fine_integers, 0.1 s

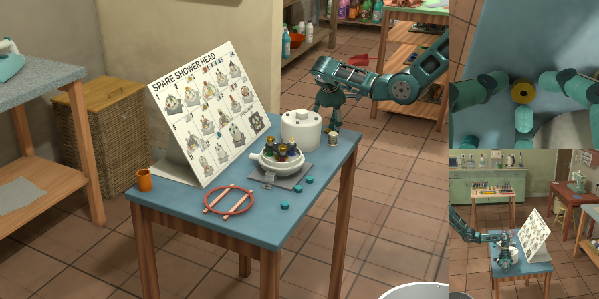R 443 -295 18, 0 0 -100, 42 91 0, 34, tips 0 -25 152, 22 12 152, -22 13 152. Base. Camera 480 1232 766, 18 -86 -48, -98 -19 -2
44290,-29470,1774,6734,30662,6,3384,0,-2532,15205,2156,1245,15205,-2204,1272,15220,0,0,0

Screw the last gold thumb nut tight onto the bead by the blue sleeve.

44302,-29480,1590,6732,30646,-5,3377,0,-2549,15210,2183,1229,15203,-2209,1287,15216,-6,0,-1
